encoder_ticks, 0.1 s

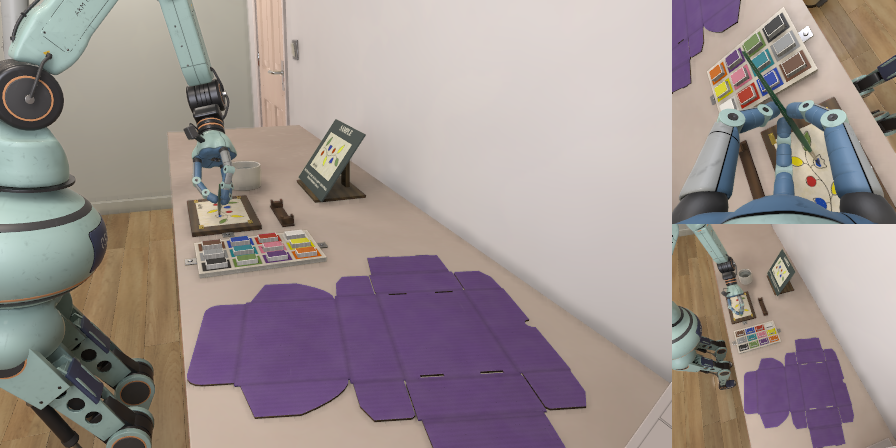R joints -21 27 132 -59 51 -44, 316 -42 83, 0 -68 -74, -48 65 -60, 10, tips 0 -13 146, 10 6 145, -11 7 146. Torso joints 278. Base. Camera 237 -1127 418, 28 89 -35, 96 -30 0
1815,2351,3546,1376,2631,1542,10,0,-13,146,10,6,145,-11,7,146,278,0,0,2048

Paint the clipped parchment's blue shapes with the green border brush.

1819,2349,3552,1370,2628,1544,0,0,-12,146,6,3,143,-9,7,146,278,0,0,2048
